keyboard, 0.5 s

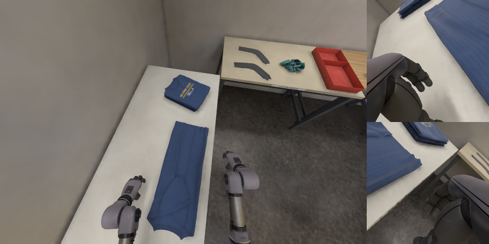R 263 782 121, -1 100 0, -1 0 100, 42, tips 15 18 125, 23 75 125, 5 75 125, -13 75 122, -34 76 109. L -244 799 -23, -1 100 -5, -13 -5 -99, 58, tips 15 -10 124, 24 -83 126, 5 -83 125, -14 -84 122, -36 -84 109. Base. Head 0 63. Camera 885, 0 89 45, 100 0 0

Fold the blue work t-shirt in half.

B -2 62 -9.7
